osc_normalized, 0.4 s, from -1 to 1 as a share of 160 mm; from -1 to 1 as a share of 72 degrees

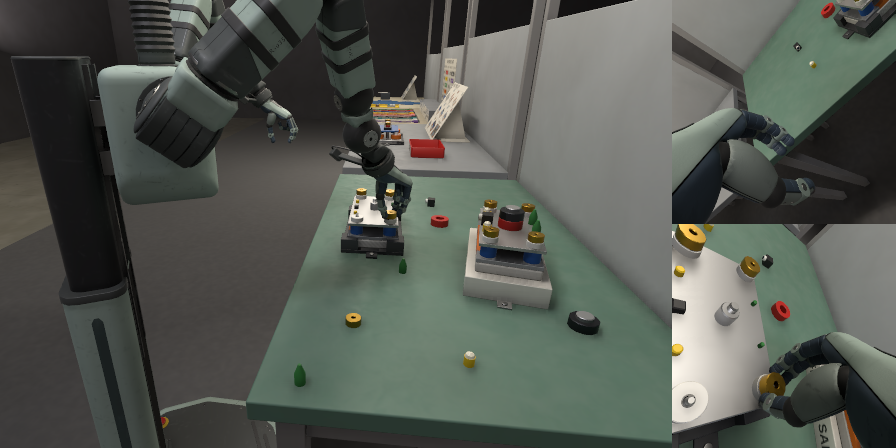R 475 -120 940, -1 0 -100, 97 24 -1, 18, tips 13 24 104, 20 55 106, 5 55 105, -8 35 48. L 374 390 1016, 0 -1 -100, -94 34 -1, 37, tips 12 -15 105, 20 -64 105, 5 -64 105, -8 -34 55. Base. Camera 53 -863 1248, 34 86 -37, 93 -37 1

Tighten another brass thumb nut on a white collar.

[0.000, 0.010, 0.005, -0.008, -0.001, -0.591, 0.92, 0.000, -0.006, 0.007, 0.000, 0.000, 0.000, 0.000, 0.000, 0.000, 0.000, 0.010, -0.010, 0.000, 0.000, 0.000, 0.000, 0.000, 0.000, 0.08, 0.000, 0.000, 0.000, 0.000, 0.000, 0.000, 0.000, 0.000, 0.000, 0.000, 0.000, 0.000, 0.000, 0.000, 0.000]
